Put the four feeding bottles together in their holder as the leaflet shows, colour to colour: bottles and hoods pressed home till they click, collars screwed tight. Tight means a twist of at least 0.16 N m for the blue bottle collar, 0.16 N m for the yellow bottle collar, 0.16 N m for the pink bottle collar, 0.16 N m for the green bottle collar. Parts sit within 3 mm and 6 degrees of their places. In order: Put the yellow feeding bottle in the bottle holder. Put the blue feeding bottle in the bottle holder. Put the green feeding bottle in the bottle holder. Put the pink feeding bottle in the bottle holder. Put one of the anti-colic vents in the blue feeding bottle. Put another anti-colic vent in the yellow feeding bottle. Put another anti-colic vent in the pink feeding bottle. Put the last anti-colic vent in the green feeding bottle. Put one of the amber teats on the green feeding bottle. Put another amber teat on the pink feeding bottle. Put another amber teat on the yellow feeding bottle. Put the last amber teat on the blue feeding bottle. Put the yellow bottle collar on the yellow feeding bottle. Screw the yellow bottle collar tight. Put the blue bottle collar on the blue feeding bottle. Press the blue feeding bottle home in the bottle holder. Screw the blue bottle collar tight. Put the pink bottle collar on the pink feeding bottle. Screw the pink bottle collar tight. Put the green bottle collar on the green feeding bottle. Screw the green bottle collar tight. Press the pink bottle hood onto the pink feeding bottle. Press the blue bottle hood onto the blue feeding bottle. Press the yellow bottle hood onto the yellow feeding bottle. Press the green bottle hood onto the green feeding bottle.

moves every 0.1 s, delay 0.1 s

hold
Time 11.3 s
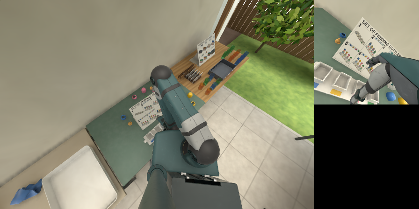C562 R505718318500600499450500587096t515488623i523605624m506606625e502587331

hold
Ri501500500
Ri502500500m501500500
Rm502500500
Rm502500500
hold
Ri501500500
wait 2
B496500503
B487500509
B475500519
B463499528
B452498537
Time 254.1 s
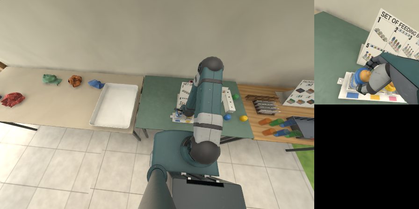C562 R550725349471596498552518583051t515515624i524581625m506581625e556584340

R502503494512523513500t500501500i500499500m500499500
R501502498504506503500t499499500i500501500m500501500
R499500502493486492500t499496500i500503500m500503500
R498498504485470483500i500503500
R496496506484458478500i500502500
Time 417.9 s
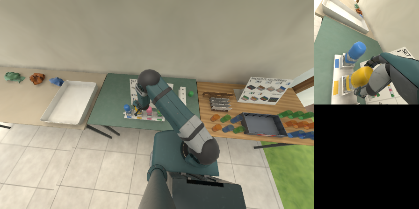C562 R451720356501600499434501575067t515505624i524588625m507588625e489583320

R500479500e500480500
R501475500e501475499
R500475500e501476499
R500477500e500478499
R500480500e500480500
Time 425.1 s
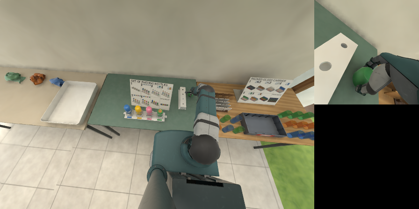C562 R593753419500600500533500594050t515513624i524578625m506579625e570631339

Rt502522496i499488498m500488497
hold
R500498500
R499486499
R495471497500499500500
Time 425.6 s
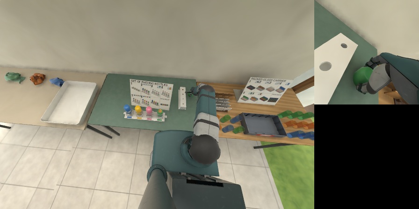C562 R593752419500600500533500594046t515516624i524577625m506578625e570630339

R484457492500498500500
R472450486500496500500
R461451479499494500500
R453458474499493500500
R448466469499492500500
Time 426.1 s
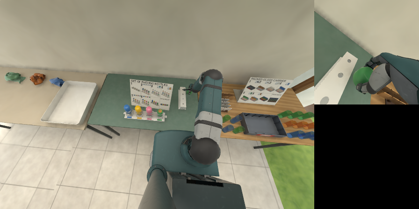C562 R580729412500600501526499597046t515516624i524577625m506578625e566603342

R446471467499492501500
R445475465499491501500
R444477463499490500500
R444479461499489500500
R445480460499489501500
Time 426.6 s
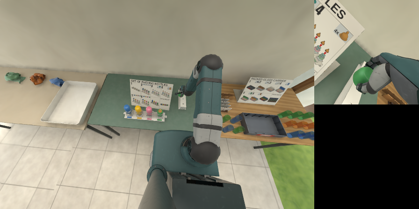C562 R553715393501600501510499600046t515516624i524577625m506578625e552580339

R445481458499489501500
R445482456499488501500
R446485456499487500500
R445488455499485500500
R444493455499484500500
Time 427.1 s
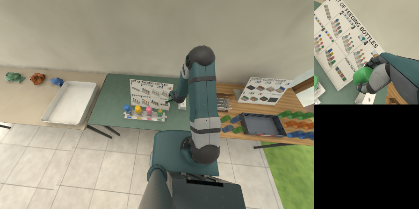C562 R526705371501600500488500599046t515516624i524577625m506578625e536566333

R446500457500485501500
R455511465500487501500
R467521475499490500500
R480526487499494500500
R490525494
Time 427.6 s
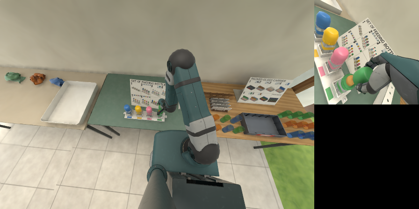C562 R505710354501600500465500594046t515516624i524577625m506578625e519568330

R496516497
hold
hold
R500500500500500500500
R500501500
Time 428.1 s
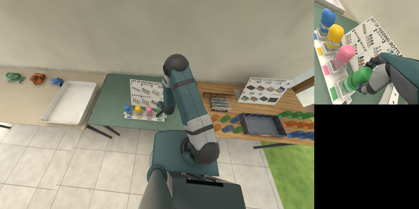C562 R504715353500600500465500594047t515515624i524577625m506578625e515575333

R499505499499501501500
R499509498499502501500
R500511499
R500509500
R500507500
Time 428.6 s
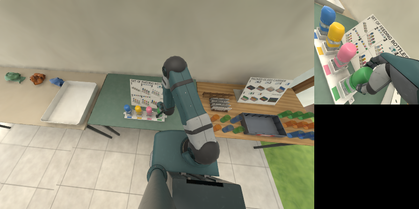C562 R503719352499600499466501594048t515515624i524577625m506578625e515578334

R500505500
R500503500
hold
hold
hold
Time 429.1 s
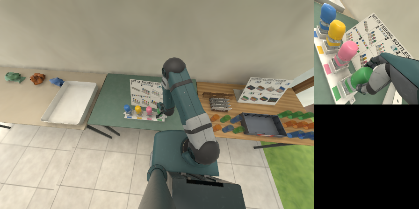C562 R503721352499600499466501594048t515515624i524577625m506578625e514580335

R500504500
R500508500
R500509500
R500512499m500490499
R500512499499500500500
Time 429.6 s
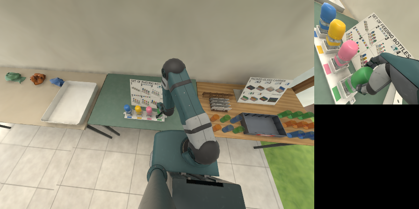C562 R503722353499600499466500594048t515514624i524577625m506577624e514582336

hold
hold
R501506499t501517497i499492499m500492498
R500504499t500506500i500497500m500497500
R500502499t500499500i500501500m500501500
R501499499t500497500i500503500m500503500
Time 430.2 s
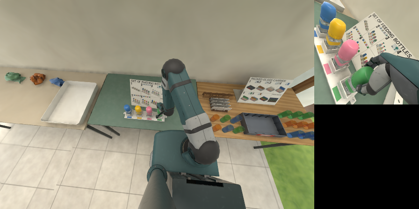C562 R503723353499600499466501594049t515513624i525577625m506578625e514582336

R501498499t500496500i500505500m500505500
R500497499t500492500i499510500m500509500
Rt500495500
Ri499505500m500504500
Ri500501500
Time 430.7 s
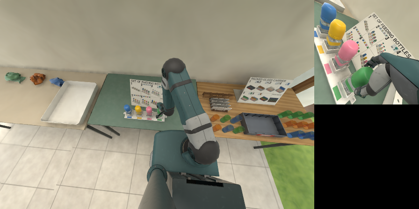C562 R503722352499600499466501594067t515506624i524588625m506588625e514581335

hold
R500497501
R499487503
R498474505t500495500i500505500m501505500
R497458507500499500500t500487500i500510500m501513500
R496446509501499499500m500512500
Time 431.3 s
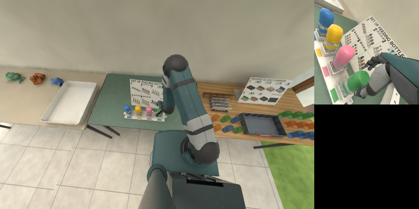C562 R503714353499600499466501594073t515503624i524591625m506591625e515575333

R496442510501499499500i500507500
R496445510500499499500i500504500
R496456508500499499500
R497470506
R499484504
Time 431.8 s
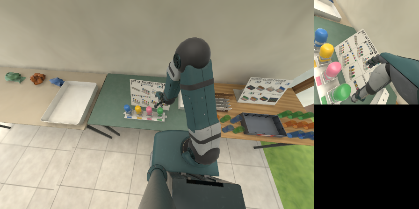C562 R501687358500600500464500593093t515493624i524601625m506601625e521550316

R500495502500500500500
R500500500
hold
hold
R500500500
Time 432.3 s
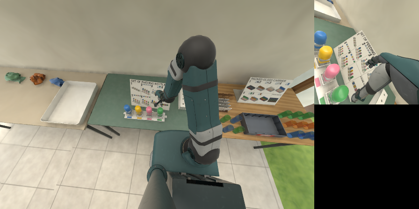C562 R501685359500600500464500593093t515493624i524601625m506601625e523547313

hold
hold
hold
hold
hold
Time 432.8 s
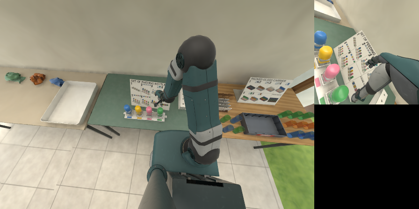C562 R500685359500600500464500593093t515493624i524601625m506601625e523547313

done
